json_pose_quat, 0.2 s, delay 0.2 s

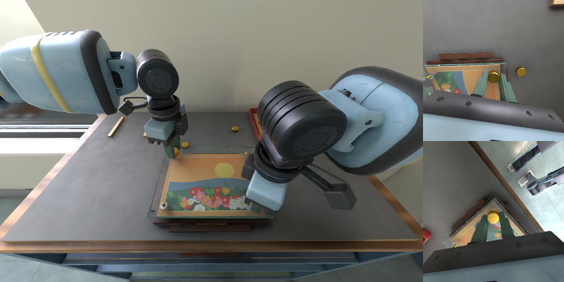R 365 -100 82, 1 -1 -100, -88 48 -1, 25. L 509 105 81, 0 2 -100, 97 -26 -1, 25. Base. Head 0 44. Camera 221 0 395, 72 0 -70, 0 -100 0
{"right": {"position": [0.365, -0.100, 0.082], "rotation": [0.001, 0.510, -0.860, 0.007], "gripper": 0.025}, "left": {"position": [0.509, 0.105, 0.081], "rotation": [0.009, -0.793, -0.609, -0.007], "gripper": 0.025}, "base": [0.000, 0.000, 0.000], "head": [-0.001, 0.768]}

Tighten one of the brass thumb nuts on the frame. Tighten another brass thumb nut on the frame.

{"right": {"rotation": [-0.003, 0.055, -0.998, 0.009], "gripper": 0.015}, "left": {"position": [0.510, 0.104, 0.081], "rotation": [0.012, -0.984, -0.176, 0.000], "gripper": 0.015}, "head": [-0.003, 0.768]}
